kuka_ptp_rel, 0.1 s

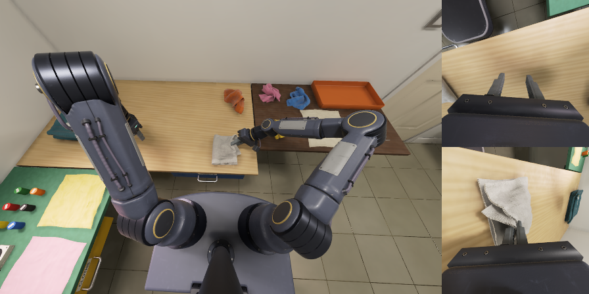R joints 31 64 35 100 -15 28 2, 465 -45 834, 0 70 -71, 0 71 70, 5. L joints -11 35 -55 98 17 49 -65, 421 428 942, 0 0 -100, 33 94 0, 46. Torso joints 548. Base. Head 3 60. Camera 40 4 1545, 49 3 -87, 5 -100 0

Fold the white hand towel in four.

R: PTP_REL {A1 0.33, A2 0.61, A3 -0.18, A4 -0.42, A5 -0.21, A6 0.04, A7 -0.49}
R: GRIP(0.0)
